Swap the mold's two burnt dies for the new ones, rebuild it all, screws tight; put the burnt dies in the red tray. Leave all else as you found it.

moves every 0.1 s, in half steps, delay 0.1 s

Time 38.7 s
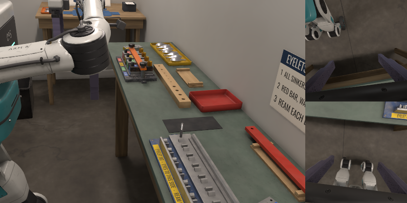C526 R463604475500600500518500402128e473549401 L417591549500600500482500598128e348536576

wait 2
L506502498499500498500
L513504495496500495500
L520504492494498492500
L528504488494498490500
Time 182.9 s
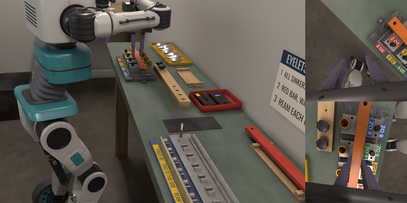C526 R490625625500600500403500477028e513560554 L443616655500600500591500459057e375545687

R500504500
hold
hold
R500496500
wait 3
R500500500500500500510
hold
hold
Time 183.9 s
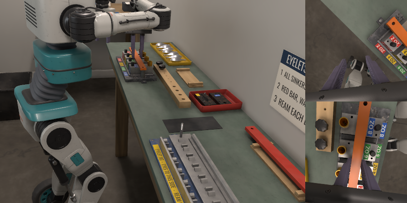C526 R490627625500600500403500477028e513561554 L443616655500600500591500459057e375545687

hold
R500496500
R499474498
R500454494
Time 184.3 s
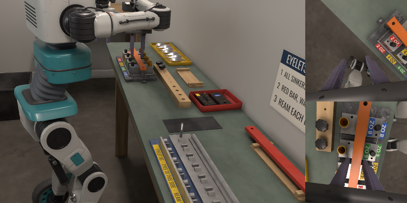C526 R490626626500600500403500477038e513561554 L443616655500600500591500459057e375545687

R503456475
R506468452500488500500 L507500497500498500500
R510480426500448500500 L535500485500490500500
R512490404500408500500 L566500472500480500500
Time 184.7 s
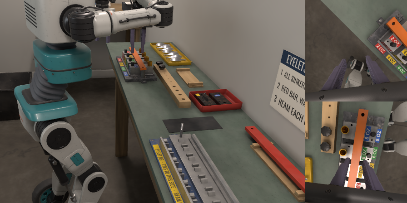C526 R491617620500600500404500474038e516556549 L444616655500600500592500460057e376544687

R514496384498394501500 L596500460500472500500
R515500370498396501500 L616500451500466500500
R515500366498396501500 L623502447500464500500e634472462
R515502370496402502500 L625502446501464497500e626478449
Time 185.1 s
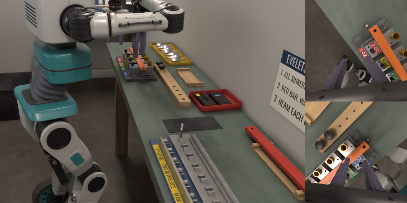C526 R494616596501600501447501415038e525558527 L463616646499600500598501479057e400538684

R512500393496420502500 L624502448501462497500e619490442
R507502423498442501500 L624502448499462498500e611500434
R503502460498468501500 L626502449499460498500
L622504449501460497500
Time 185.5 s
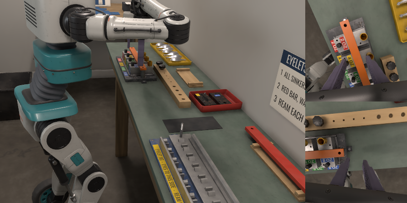C526 R497616572500600501505501400038e526560503 L491617634499600500600501508057e427536671

L608512457501464497500
L589518465501472497500
L562526476501484497500
L534530488
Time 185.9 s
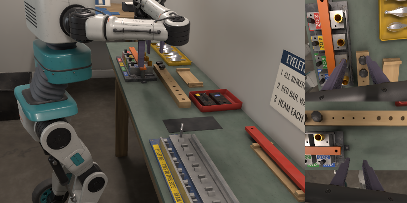C526 R497616571500600500509500400038e526560502 L515619624499600500594501534057e447541653

R500500500 L514520498
L505506502
hold
hold
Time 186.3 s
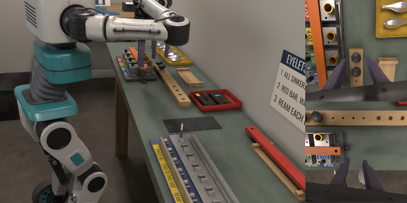C526 R497616571500600500509500400038e526560502 L519624622500600500593500536057e450544649

L501520502499502498500
L499540503
L499544503
L500536500
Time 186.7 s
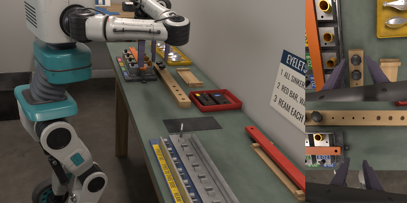C526 R497616571500600500509500400038e526560502 L519629623500600500594500535057e450546650

L500520500
L500506500
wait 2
R500500500500500500519 L500500500500500500460
L500500500500500500460
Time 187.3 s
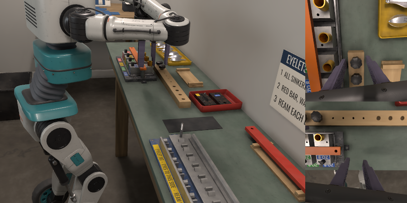C526 R497616571500600500509500400038e526560502 L519633623501600500594499535057e451549650

L500500500500500500460
hold
L500498500500500500460
hold
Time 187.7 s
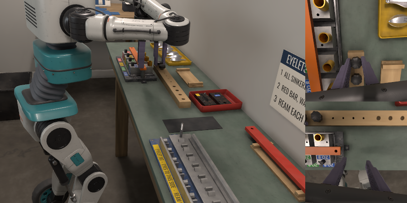C526 R497616571500600500509500400057e526560502 L519633623501600500594499535029e451549650

L500494500
L500466500
L500436500
L497424503
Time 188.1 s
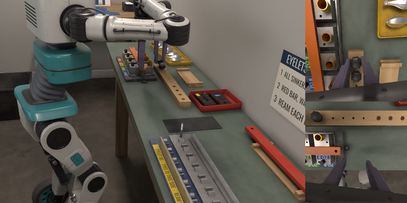C526 R497616571500600500509500400057e526560502 L519628623501600500594499535029e451547650

R503500503500498500500 L491428510
R517500525500486500500 L470444532498490501500
R532502550500472500500 L445460555498476501500
R547502576499456498500 L424478582498464501500
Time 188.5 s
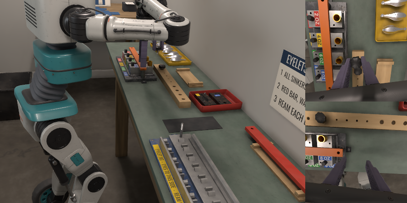C526 R499616574500600500517500401057e526560504 L515614628501600500591499541029e446539653

R561502594499446498500 L409490594501458502500
R567504602500438500500 L405498598501454502500
R566508600502434499500 L406502598499454503500e402486562
R559514588502442499500 L416510589499460503500
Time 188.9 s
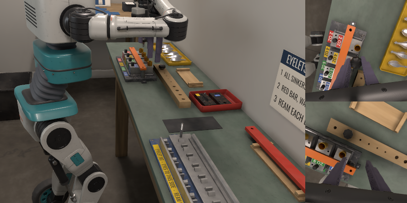C526 R513617595499600499557500418057e526561520 L495611648502600500574499568029e426534671

R549520575501456497500 L429516573501468502500
R534528551503474497500 L455526547502482504500
R519530529 L480530524501494502500
R512520512 L494520507
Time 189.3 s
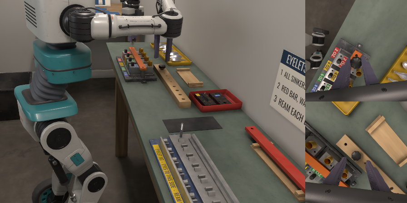C526 R521622609500600499577500437057e523562534 L482616662500600500559500581029e410534680

hold
hold
hold
R500522500500492500500 L500500500
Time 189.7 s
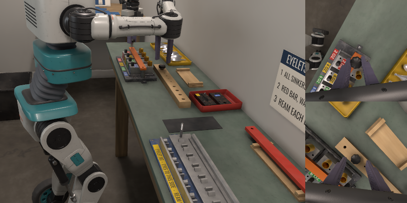C526 R522623610500600500577500436057e523563535 L482617662501600500559500581029e410535680

R498542501500486500500
R498544501
R501534502500498500500
R500520500
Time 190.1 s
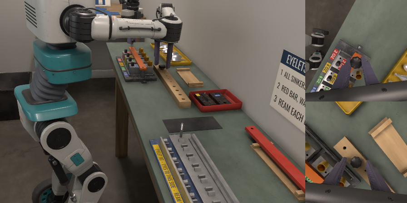C526 R522631610500600500581500441057e523567535 L482617662501600500559500581029e410535681

R500506500
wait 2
R500500500500500500460
R500500500500500500460
R500500500500500500460
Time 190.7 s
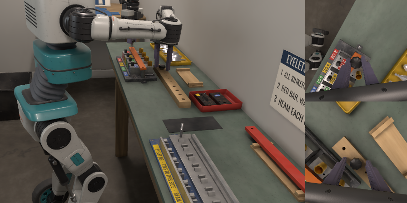C526 R522633610500600500581500441057e523568535 L482617662501600500559500581029e410535681

R500500500500500500460
R500500500500500500470
hold
R500482500
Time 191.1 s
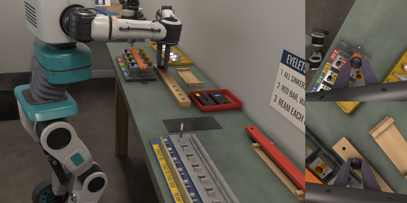C526 R522633610500600500581500441029e523568535 L482617662501600500559500581029e410535681

R500450500
R494426496
R483418485
R471428471500482500500
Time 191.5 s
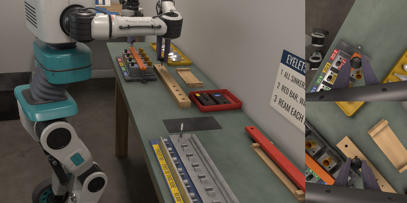C526 R521621609500600500581500442029e523563535 L482617662501600500559500581029e410535681

R453450455498448501500
R445472447498432501500
R446490449499440503500
R446502449499444503500
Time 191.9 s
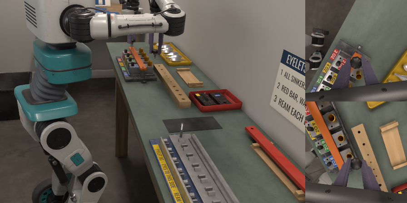C526 R511611599501600501597499475029e525558528 L481617662501600500559500581029e410535681

R442512444498436501500
R450520452498448501500
R469530472498476501500
R487528490
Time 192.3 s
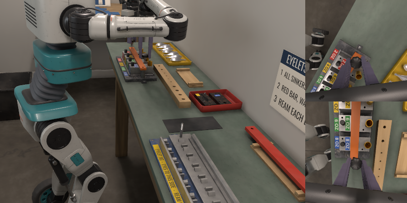C526 R500614589501600500599499515029e526561520 L481617662501600500559500581029e410535681

R497514497
hold
hold
hold
hold
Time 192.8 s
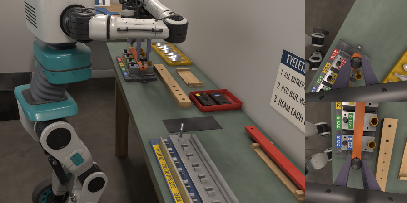C526 R499617588500600500599500515029e526563519 L482617662501600500559500581029e410535681

L502502499
R501502502 L502504499
R501508502 L500508500
R501510502501498502500 L500510500
R501510502e501496497 L500510500
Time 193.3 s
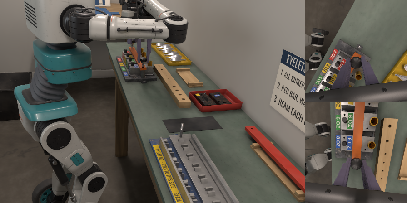C526 R499618588500600500599500515029e526563519 L482619662501600500559500581029e410536681

R503510501e499500498 L500510500
R503510501e499504503 L497510499
R501510502 L499510498
R500510500 L500510500
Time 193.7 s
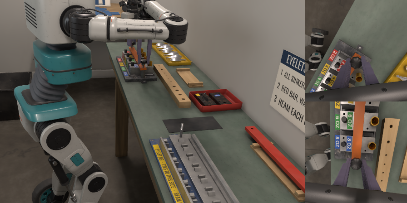C526 R499621589499600500599501516029e526564519 L481621662501600500559499581029e410537681

R500510500 L500508500
hold
hold
R502502499500550500500 L502502499499550503500
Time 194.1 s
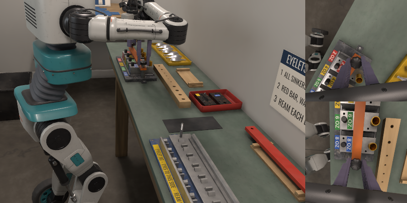C526 R499622589499600500599501516029e526564519 L481622662501600500559499581029e410537681

R502502499499600498500 L502502499499598503500e502508504
R502502499500614500500 L502502499500614500500
R500502500500614500500 L500502500500616500500
R500502500500616500500 L500502500500614500500
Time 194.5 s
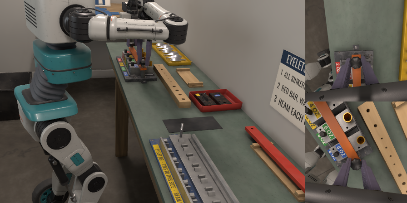C526 R499622589500600501586500448029e526564518 L481622662500600500597500524029e411539682

R500502500500616500500 L500502500500614500500
R500502500500616500500 L499502498500616500500e499508503
R500502500500616500500 L499502498500616500500
R500502500500616500500 L499502498498616501500
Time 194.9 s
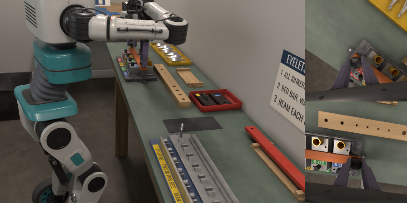C526 R499622588500600500513500401029e526564518 L482622662500600500580500440029e410542683

R501502502500616500500 L499502498500614500500
R499502503500616500500 L498502501500614500500
R499502503500616500500 L498502501498616501500e501506502
R499502503500616500500 L498502501500616500500
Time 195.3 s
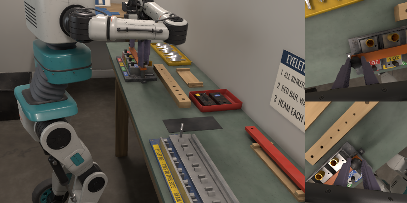C526 R499622588501600500431500427029e526564519 L482622662500600500504500400029e410545684

R501502502500616500500 L498502501500614500500
R502502504500616500500 L498502501501614502500
R502502504500616500500e501492502 L498502501501616502500
R502502504500616500500 L498502501500616500500e498504501
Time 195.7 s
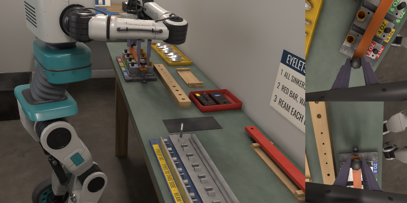C526 R499622588500600499400500508029e526564519 L482622662500600500425500433029e410547684

R502502504500616500500 L499502503500614500500
R502502504502616499500 L499502503500614500500
R503502503500616500500 L499502503500616500500
R503502503500616500500 L499502503500616500500
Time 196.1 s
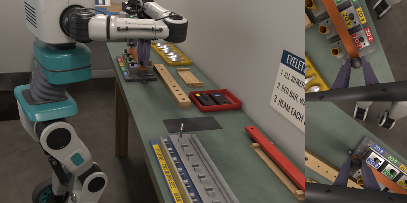C526 R499622588500600500443500582029e526563519 L482622662500600500401500516029e410549684

R503502503502616499500 L501502502500614500500e498500501
R503502503499616498500 L501502502500614500500
R503502503499616498500 L501502502500616500500
R503502501500616500500 L501502502500616500500
